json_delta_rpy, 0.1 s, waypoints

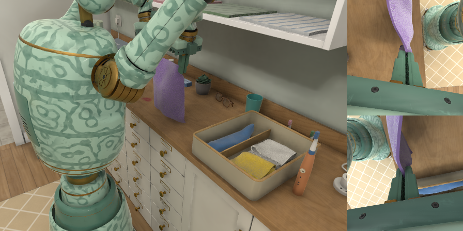R 382 -117 263, 1 14 -99, 100 -1 1, 3. L 386 99 276, 0 -31 -95, -94 33 -11, 2. Base. Camera -200 -855 600, 52 70 -49, 81 -58 3

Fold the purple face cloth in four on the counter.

{"right": {"position": {"x": -9.1, "y": -1.1, "z": 0.0}, "rotation": {"roll": 0.7, "pitch": 0.3, "yaw": 0.1}, "grip": 0.03}, "left": {"position": {"x": -8.5, "y": 0.9, "z": 0.0}, "rotation": {"roll": 0.2, "pitch": -0.3, "yaw": -0.1}, "grip": 0.03}, "base": {"forward": 0.0, "left": 0.3, "turn_left": 0.0}}
